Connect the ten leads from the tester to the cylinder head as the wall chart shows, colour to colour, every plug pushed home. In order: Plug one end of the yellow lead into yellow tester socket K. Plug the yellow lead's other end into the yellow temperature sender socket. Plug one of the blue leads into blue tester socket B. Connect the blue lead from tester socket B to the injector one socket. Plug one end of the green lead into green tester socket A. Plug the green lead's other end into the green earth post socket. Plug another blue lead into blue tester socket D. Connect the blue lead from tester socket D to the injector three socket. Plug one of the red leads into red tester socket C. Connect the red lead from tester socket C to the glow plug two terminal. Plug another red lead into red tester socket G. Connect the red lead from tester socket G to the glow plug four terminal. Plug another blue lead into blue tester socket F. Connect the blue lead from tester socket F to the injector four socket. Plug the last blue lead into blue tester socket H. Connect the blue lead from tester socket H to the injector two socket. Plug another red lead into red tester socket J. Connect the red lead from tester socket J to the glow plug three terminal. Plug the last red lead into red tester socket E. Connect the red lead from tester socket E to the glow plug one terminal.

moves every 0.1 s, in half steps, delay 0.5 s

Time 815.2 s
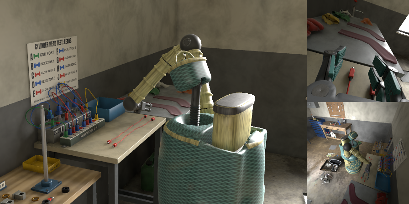C516 R490676822534534588593500464048e550567761

R498506499
hold
R500500498500500500473
hold
hold
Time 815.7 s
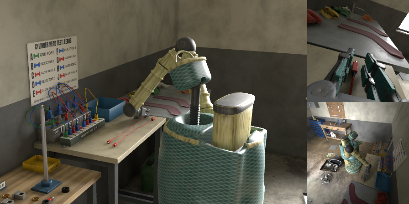C516 R490684823535534587593500463027e545570765

R500500500
hold
hold
R499472494502502501500
R495446489506506507500e521480476
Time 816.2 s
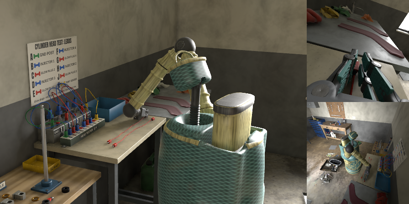C516 R490684823535534587593501463013e544571765

R493438487515512521500e517480475
R496446491527518533500e503486477
R494452491530520538500e496488476
R493448489531518542500e498486476
R495446487531516544500e504484476
R492448485529514544500e511486477
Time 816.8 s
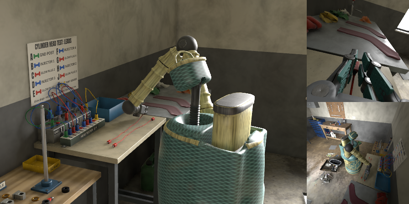C516 R489677821536533587592506460013e546568762

R487450479527510545500e513486476
R482454469526506547500e513486478
R477466458524504550500e509486479
R473480449521500551500e505490480
R467494440514496550500e507492486
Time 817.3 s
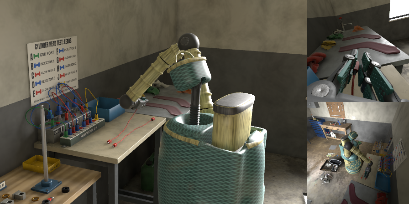C516 R487663819540523589573551454013e548564756

R463502435508494551500e511494493
R463506433501492553500e523496501
R461508431492488551500e535498510
R460506429481486548500e551504523
R460508429472484544500e560510537
